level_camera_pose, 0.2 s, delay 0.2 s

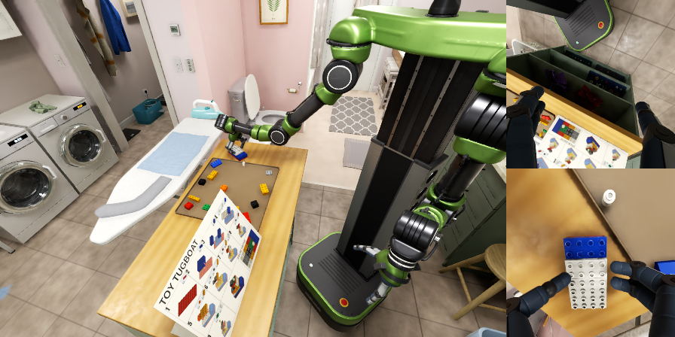R -147 832 1157, 1 100 0, -75 1 -66, 51, tips 0 -35 133, 12 33 132, -12 33 132. L 299 716 326, -25 92 31, -6 31 -95, 126, tips 0 75 145, 12 -74 147, -12 -74 147. Base. Camera 880, -4 65 76, 100 6 0
R463708539501600500425501434051t500500500i500500500m500500500 L575679331475592531494531405126t500500500i500500500m500500500 B500500500

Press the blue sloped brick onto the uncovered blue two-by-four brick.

R451705533501600502474502403053t500499500i500501501m500501501
